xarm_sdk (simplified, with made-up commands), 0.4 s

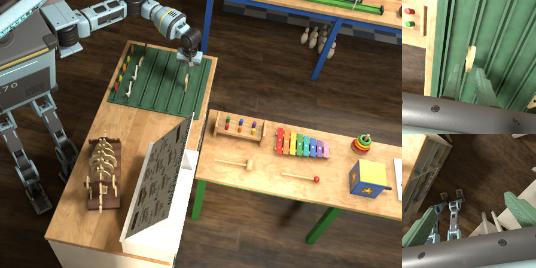R 433 -345 374, 0 0 -100, 0 -100 0, 110. L 320 693 146, -1 0 -100, -74 -67 1, 22. Base. Camera 1369 -210 1567, -41 42 -81, 61 79 9
right.set_servo_cartesian([433.4, -345.0, 373.6, -179.9, 0.0, -0.1])
right.set_gripper_position(850)
left.set_servo_cartesian([319.6, 693.0, 145.8, 179.6, 0.5, -47.6])
left.set_gripper_position(170)
base.move(0.0, 0.0, 0.0)

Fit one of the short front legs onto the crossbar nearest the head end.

right.set_servo_cartesian([433.5, -344.9, 373.6, -179.9, 0.0, -0.1])
left.set_servo_cartesian([319.1, 692.3, 117.7, 179.6, 0.5, -48.1])
